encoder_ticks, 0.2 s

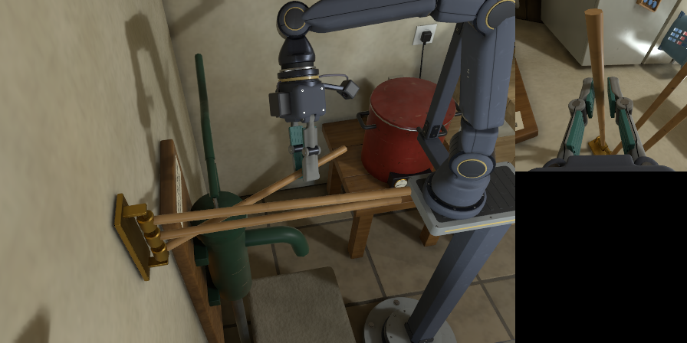R joints 27 8 24 88 34 86 -27, 484 93 1266, 4 60 -80, -36 76 55, 16. Camera 600 529 1763, -6 -67 -74, -99 15 -6
2361,2138,2318,3045,2433,3028,1743,16

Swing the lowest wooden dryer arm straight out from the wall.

2384,2068,2309,3166,2558,3000,1765,16
